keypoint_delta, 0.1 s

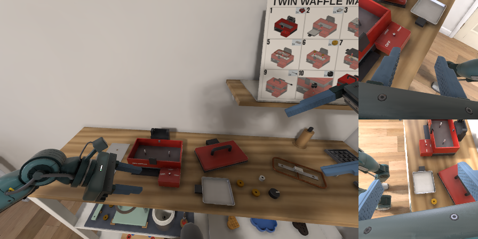R 233 164 179, -72 66 20, 3 -26 96, 110. L -123 373 219, 78 60 20, 24 1 -97, 52. Base. Head 4 36. Camera 521, 0 58 81, 100 0 0

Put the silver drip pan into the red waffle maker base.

R500500500500500500500500500 L548518520502496500502497500 B500500500 E500501
